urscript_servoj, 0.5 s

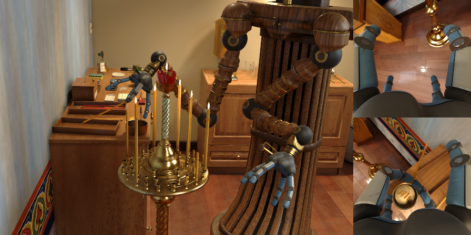R joints 62 10 -13 136 34 -105 101, 529 -553 176, 72 -6 -69, -45 -80 -40, 2, tips 0 -11 162, 116 0 177, 0 11 162, -115 0 177. L joints -88 48 136 138 11 -85 19, 519 251 -7, 69 -13 -71, -17 -99 2, 195, tips 0 110 179, 110 0 179, 0 -110 179, -110 0 179. Torso joints 362. Camera 1906 985 852, -71 -62 -34, -67 74 4
servoj([1.0862, 0.1669, -0.2206, 2.3798, 0.5925, -1.8349, 1.7556]) # right
rq_move(252) # right
set_thumb([0.000, -0.011, 0.162]) # right
set_index([0.116, 0.000, 0.177]) # right
set_middle([0.000, 0.011, 0.162]) # right
set_ring([-0.115, 0.000, 0.177]) # right
servoj([-1.5389, 0.8410, 2.3651, 2.4137, 0.1979, -1.4849, 0.3251]) # left
rq_move(0) # left
set_thumb([0.000, 0.110, 0.179]) # left
set_index([0.110, 0.000, 0.179]) # left
set_middle([0.000, -0.110, 0.179]) # left
set_ring([-0.110, 0.000, 0.179]) # left
set_torso([0.362])

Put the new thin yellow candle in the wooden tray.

servoj([0.9987, 0.2839, -0.3064, 2.2596, 0.1360, -1.8348, 1.8211]) # right
rq_move(255) # right
set_thumb([0.000, 0.000, 0.153]) # right
set_index([0.115, 0.000, 0.177]) # right
set_middle([0.000, -0.006, 0.148]) # right
set_ring([-0.115, 0.000, 0.178]) # right
